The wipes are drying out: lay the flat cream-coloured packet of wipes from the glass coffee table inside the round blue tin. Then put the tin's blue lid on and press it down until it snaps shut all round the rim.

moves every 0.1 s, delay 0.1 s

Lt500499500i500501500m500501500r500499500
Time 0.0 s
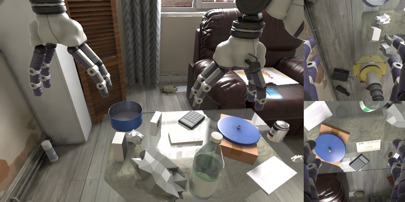C534 R571585381500600500400500501202t529383735i529616735m471616735r471384735e656520301 L430569381500600500600500499202t529617735i529383735m471383735r471617735e340506308

R504498494 L506502501500498500500t500488500i500512500m500512500r500488500
R510494486 L517506504500494500500
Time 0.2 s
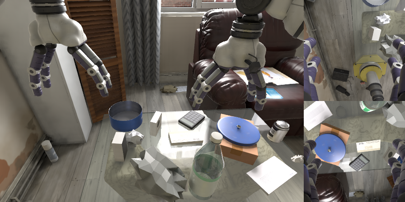C534 R571585381500600500400500501202t529383735i529616735m471616735r471384735e656520301 L430569381500600500600500499202t529616735i529385735m471385735r471615735e340506308

R519489475 L530511507500489500500t500490500i500511500m500511500r500489500
R526485465e531495473 L541515509500484500500t500494500i500511500m500511500r500489500
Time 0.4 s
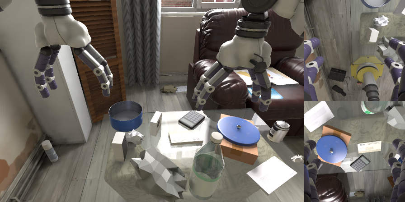C534 R575583375501600501400501501202t529383735i529616735m471616735r471384735e661520297 L437572383500600500600500508183t529604735i529396735m471396735r471604735e345505312

R530483459e534495468 L547517510500482500500t500495500i500511500m500511500r500489500e537492519
R530481458e533497468 L549518510501482500500t500495500i500511500m500511500r500489500e540492519
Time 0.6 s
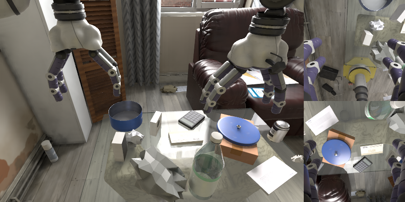C534 R580580369501600501400501501202t529383735i529616735m471616735r471384735e665519293 L445575384500600499598500520174t529601735i529402735m471402735r471598735e349504314

R529482458e530499469 L548518511501483500500t500493500i500511500m500511500r500489500e538496518
R529484459e528500469 L547518511501483499500t500492500i500511500m500511500r500489500e538498517
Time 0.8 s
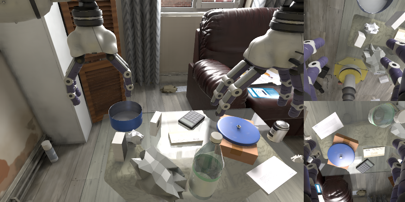C534 R587576360500600502400500501202t529383735i529616735m471616735r471384735e673518286 L456579387499600499594501533164t529598735i529408735m471408735r471592735e358503319

R526500464e525506473 L548518511501482499500t500492500i500511500m500511500r500489500
R519523473e521514481 L549518511502482499500t500492500i500511500m500511500r500489500
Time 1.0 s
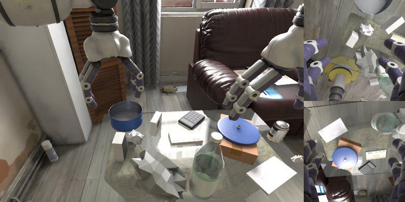C534 R593573351500600503400500501202t529383735i529616735m471616735r471384735e680518278 L466583389499600499589502546151t529592735i529416735m471416735r471584735e368502323

R512533483e514516490 L549521512502483499500t500491500i500511500m500511500r500489500
R506528491e508513496 L548520511502483499500t500491500i500511500m500511500r500489500
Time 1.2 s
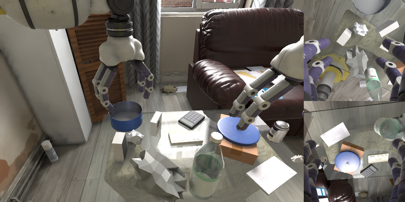C534 R597580345500600502400500501202t529383735i529616735m471616735r471384735e685521273 L477587392499600499581502559139t529587735i529423735m471423735r471577735e377502326

R502515496e503506499 L546520510502482499500t500490500i500512500m500512500r500488500
R501506499e500502501 L546521511502482498500t500490500i500512500m500512500r500488500
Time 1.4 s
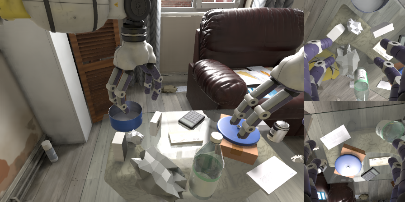C534 R597585344500600501400500501202t529383735i529616735m471616735r471384735e688524271 L488592394498600498572502569126t529581735i529429735m471429735r471571735e388503329

L547522511502483498500t500490500i500505500m500505500r500495500
L546523511502483499500t500491500i500505500m500505500r500495500
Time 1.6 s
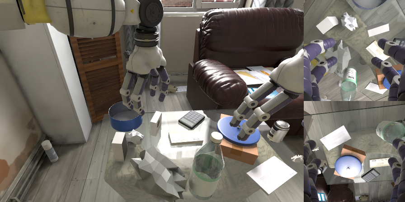C534 R598585344500600500400500501202t529383735i529616735m471616735r471384735e688525271 L498596396499600498561502579111t529574735i529437735m471437735r471563735e398505332

L546526511502482499500t500489500
L542526510502482499500t500498499i500506499m500506499r500494499
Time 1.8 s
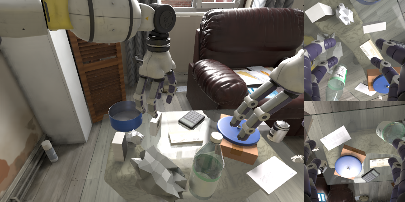C534 R598585344500600500400500501202t529383735i529616735m471616735r471384735e688525272 L511603399499600498546502589101t529566735i529439735m471439735r471561735e414510335

L538529509503482499500t500488498i500521497m500521497r500479497
L535533509503483499500t500495499i500507499m500507499r500493499
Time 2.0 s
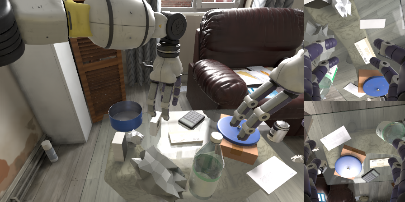C534 R598585344500600500400500501202t529383735i529616735m471616735r471384735e688525272 L519609401499600498533502594091t529563734i529446734m471446734r471554734e424514336

L532537508503483499500t500482498i500516497m500516497r500484497e531516502
L528541507502482499500t500502501i500488502m500488502r500512502e528517501
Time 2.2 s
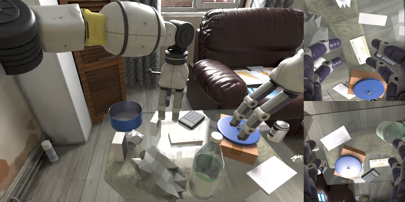C534 R598585344500600500400500501202t529383735i529616735m471616735r471384735e688525272 L525615402499600498523502597080t529557734i529452733m471452733r471548733e428516336

L524542506502482499500e522519501
L518542505503483499500i500486502m500486502
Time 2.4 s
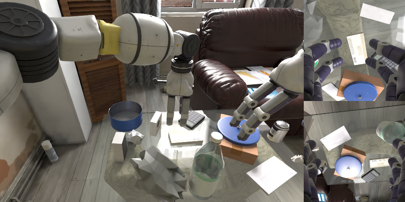C534 R598585344500600500400500501202t529383735i529616735m471616735r471384735e688525272 L531624404499600498509502600080t529555734i529449734m471449734r471551734e436521337

L514537504503486499500r500505500
L508526503502491499500
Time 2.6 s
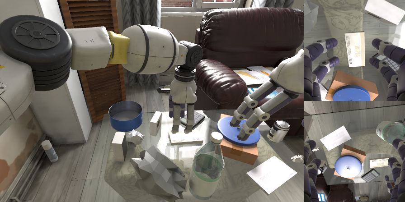C534 R598585344500600500400500501202t529383735i529616735m471616735r471384735e688525271 L535633404499600498496502600092t529559734i529441735m471441735r471559735e441526337

L504515502502495499500
L501505501
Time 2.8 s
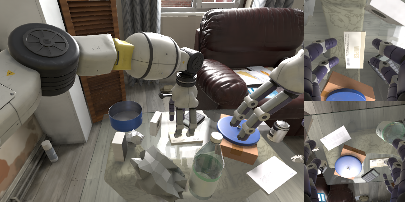C534 R598585344500600500400500501202t529383735i529616735m471616735r471384735e688525271 L537639405499600499489501599093t529559734i529440735m471440735r471560735e444530337

L499500500501500499500
hold
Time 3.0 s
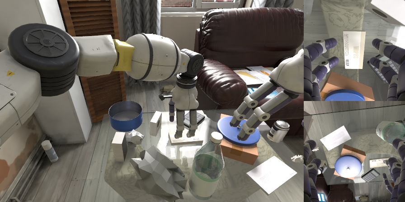C534 R598585344500600500400500501202t529383735i529616735m471616735r471384735e688525272 L537639405499600500489500599093t529559734i529440735m471440735r471560735e444530338

hold
hold
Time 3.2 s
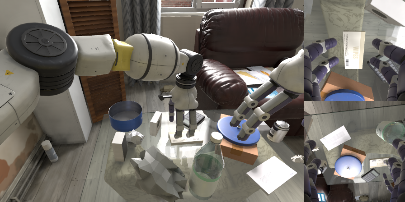C534 R598585344500600500400500501202t529383735i529616735m471616735r471384735e688525271 L536639405500600500489500599093t529559734i529440735m471440735r471560735e443530338

L501508499t500499500i500501500m500501500r500499500
L501518498t500495499i500507499m500507499r500493499
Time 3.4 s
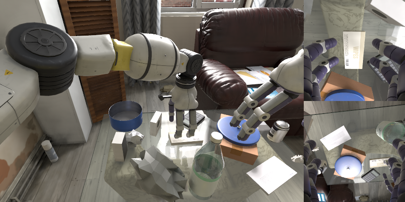C534 R598585344500600500400500501202t529383735i529616735m471616735r471384735e688525272 L536639405500600500489500599093t529559734i529440735m471440735r471560735e443530338

L501528498t500499500i500501500m500501500r500499500
L500532499
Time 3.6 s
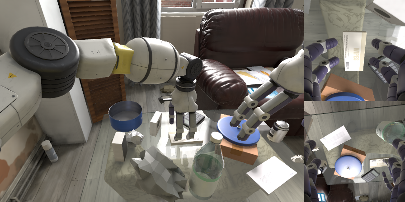C534 R598585344500600500400500501202t529383735i529616735m471616735r471384735e688525271 L537644405500600500489500599087t529556734i529444734m471444734r471556734e443532338

L500529499
L500522500i500499500m500499500r500501500
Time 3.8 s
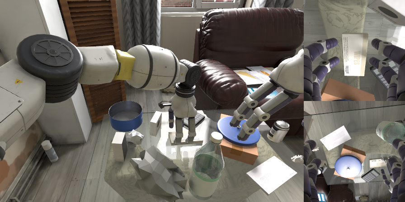C534 R598585344500600500400500501202t529383735i529616735m471616735r471384735e688525271 L537653404500600499489500599090t529558734i529442735m471442735r471558734e444537339

L500515500
L500510500
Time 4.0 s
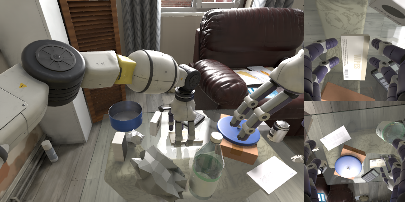C534 R598585344500600500400500501202t529383735i529616735m471616735r471384735e688525271 L537656404500600500489500599090t529558734i529442735m471442735r471558734e444539339

L500505500
hold
